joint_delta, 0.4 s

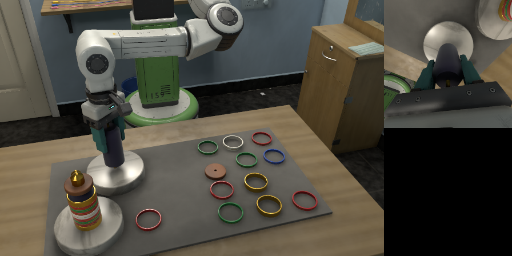R joints -27 55 97 109 126 96 -126, 748 -214 126, 0 1 -100, 68 -73 0, 51. Torso joints 539. Base. Camera 1478 -162 669, -79 17 -58, 21 98 -1

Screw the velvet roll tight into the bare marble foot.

R502497504493505494502490 B500500500
